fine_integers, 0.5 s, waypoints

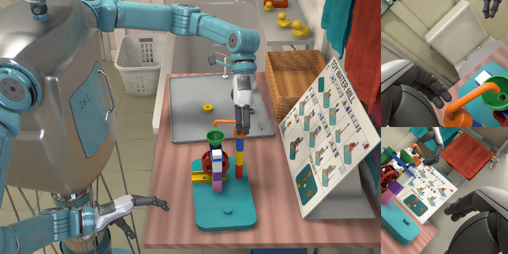R 310 -206 98, 60 30 -74, 66 34 67, 96, tips 15 -12 123, 21 106 124, 4 106 125. L 511 68 212, 0 0 -100, -21 98 0, 42, tips 15 -18 124, 21 -75 126, 5 -75 126. Base. Camera 578 -925 930, -16 79 -59, 98 18 -4
30970,-20564,9817,13774,22370,8543,9600,1503,-1205,12307,2122,10570,12423,405,10638,12531,51121,6801,21229,3239,-31230,34,4161,1502,-1847,12418,2122,-7487,12566,451,-7530,12560,0,0,0

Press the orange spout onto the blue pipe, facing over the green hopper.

31027,-20540,9903,13775,22371,8541,9600,1500,-1198,12308,2123,10560,12426,403,10630,12534,51224,6724,19886,2670,-31295,34,4130,1515,-1838,12420,2119,-7495,12563,455,-7538,12555,-20,13,1
